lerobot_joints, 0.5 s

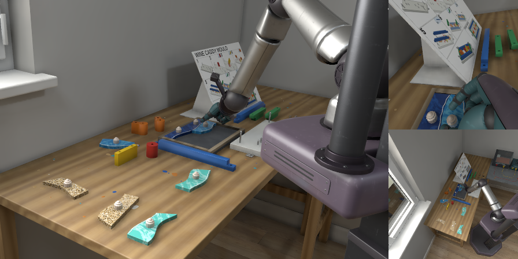R joints 8 70 8 83 20 -32 42, 746 -35 56, 62 39 -68, 53 -85 0, 14, tips 15 26 124, 16 65 125, 7 44 64, -10 43 57, -22 42 51. Torso joints 760. Camera -468 627 522, 84 -42 -35, -43 -90 6
{"j1.pos": 8.3, "j2.pos": 69.7, "j3.pos": 7.6, "j4.pos": 83.4, "j5.pos": 20.3, "j6.pos": -32.2, "j7.pos": 42.1, "grip.pos": 15, "thumb_x.pos": 15.4, "thumb_y.pos": 25.6, "thumb_z.pos": 124.2, "index_x.pos": 15.5, "index_y.pos": 65.1, "index_z.pos": 125.5, "middle_x.pos": 6.7, "middle_y.pos": 44.3, "middle_z.pos": 63.8, "ring_x.pos": -9.9, "ring_y.pos": 42.9, "ring_z.pos": 57.1, "little_x.pos": -21.9, "little_y.pos": 41.6, "little_z.pos": 51.3, "t1.pos": 759.6}

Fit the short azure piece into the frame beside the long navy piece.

{"j1.pos": -2.8, "j2.pos": 62.4, "j3.pos": 8.0, "j4.pos": 94.4, "j5.pos": 32.9, "j6.pos": -38.7, "j7.pos": 38.7, "grip.pos": 14, "thumb_x.pos": 15.4, "thumb_y.pos": 26.5, "thumb_z.pos": 124.2, "index_x.pos": 14.6, "index_y.pos": 67.8, "index_z.pos": 125.5, "middle_x.pos": 6.8, "middle_y.pos": 42.2, "middle_z.pos": 72.1, "ring_x.pos": -9.9, "ring_y.pos": 38.8, "ring_z.pos": 63.8, "little_x.pos": -21.6, "little_y.pos": 39.9, "little_z.pos": 57.0, "t1.pos": 759.6}
